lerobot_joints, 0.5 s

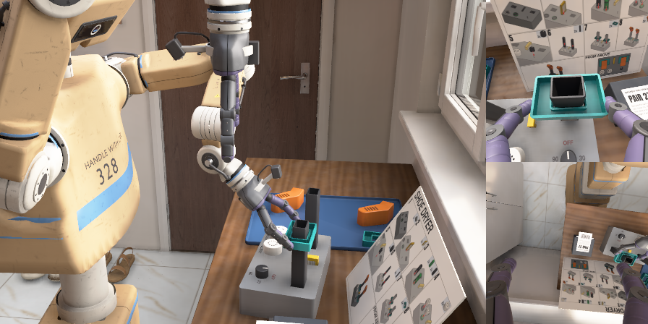R joints 164 4 -143 80 -85 77 40, 341 -226 1364, 0 0 -100, 0 100 0, 126, tips 0 -74 146, 0 74 147. L joints 103 3 -118 115 -66 -45 -81, 450 66 1038, 70 -16 -70, -23 -97 0, 86, tips 0 54 146, 0 -48 147. Torso joints 605. Base. Camera 395 -984 1626, -5 93 -38, 100 4 -1
{"right_j1.pos": 163.6, "right_j2.pos": 3.7, "right_j3.pos": -143.1, "right_j4.pos": 79.6, "right_j5.pos": -85.1, "right_j6.pos": 77.1, "right_j7.pos": 40.0, "right_grip.pos": 100, "right_thumb_x.pos": 0.0, "right_thumb_y.pos": -74.4, "right_thumb_z.pos": 146.1, "right_index_x.pos": 0.0, "right_index_y.pos": 73.6, "right_index_z.pos": 146.7, "left_j1.pos": 103.4, "left_j2.pos": 2.7, "left_j3.pos": -117.9, "left_j4.pos": 115.4, "left_j5.pos": -66.4, "left_j6.pos": -44.9, "left_j7.pos": -81.5, "left_grip.pos": 68, "left_thumb_x.pos": 0.0, "left_thumb_y.pos": 53.6, "left_thumb_z.pos": 146.1, "left_index_x.pos": 0.0, "left_index_y.pos": -48.5, "left_index_z.pos": 146.6, "t1.pos": 605.2, "forward.pos": 0.0, "left.pos": 0.0, "turn_left.pos": 0.0}

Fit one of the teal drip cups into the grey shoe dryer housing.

{"right_j1.pos": 163.6, "right_j2.pos": 3.7, "right_j3.pos": -143.1, "right_j4.pos": 79.6, "right_j5.pos": -85.1, "right_j6.pos": 77.1, "right_j7.pos": 40.0, "right_grip.pos": 100, "right_thumb_x.pos": 0.0, "right_thumb_y.pos": -74.4, "right_thumb_z.pos": 146.1, "right_index_x.pos": 0.0, "right_index_y.pos": 73.6, "right_index_z.pos": 146.8, "left_j1.pos": 92.2, "left_j2.pos": 1.2, "left_j3.pos": -127.4, "left_j4.pos": 106.2, "left_j5.pos": -51.2, "left_j6.pos": -54.2, "left_j7.pos": -93.1, "left_grip.pos": 55, "left_thumb_x.pos": 0.0, "left_thumb_y.pos": 30.5, "left_thumb_z.pos": 145.1, "left_index_x.pos": 0.0, "left_index_y.pos": -13.6, "left_index_z.pos": 140.7, "t1.pos": 605.2, "forward.pos": 0.0, "left.pos": 0.0, "turn_left.pos": 0.0}
